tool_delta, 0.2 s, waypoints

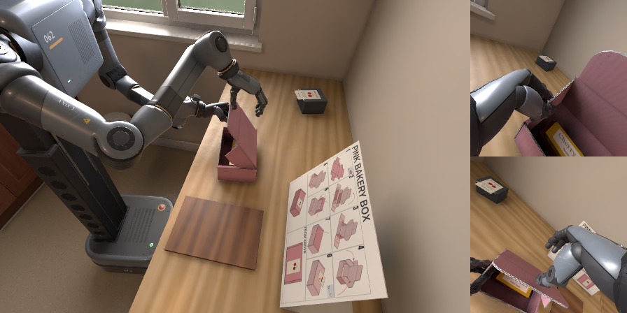R 54 490 669, 0 100 0, 100 0 -7, 61, tips 17 8 123, 27 85 124, 6 85 124, -16 86 121. L 24 642 771, 76 43 -49, -54 1 -84, 1, tips 17 -37 123, 24 -55 126, 6 -53 125, -13 -48 119. Base. Camera 1605, 3 74 67, 100 -3 0

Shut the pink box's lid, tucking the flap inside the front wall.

R498488537506500500500t500500500i500500499m500500500r500500500 L491502507498498500499t505473489i498525488m500506497r500500500 B500500500
